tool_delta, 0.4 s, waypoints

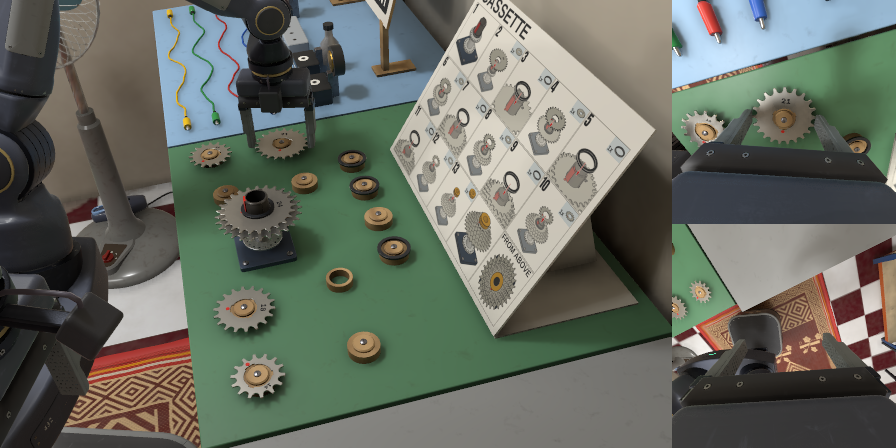R -235 419 269, 0 100 0, -10 0 -99, 110. L -134 643 989, 0 100 0, 99 0 -10, 90. Base. Camera 665, -4 64 76, 100 7 0

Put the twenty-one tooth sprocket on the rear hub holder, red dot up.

R500500500 L469501464500500523490 B500500500
